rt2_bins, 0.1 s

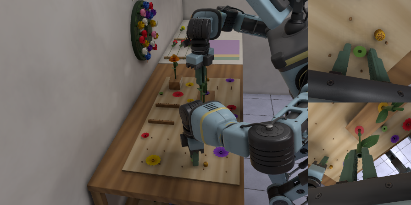R 457 102 1032, 0 -1 -100, -50 -87 1, 10. L 455 326 826, 0 -1 -100, -35 94 -1, 32. Base. Camera 332 1062 1545, 28 -80 -53, -96 -26 -10

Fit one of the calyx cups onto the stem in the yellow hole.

0 128 128 125 128 128 128 238 128 128 128 128 128 128 182 128 128 128
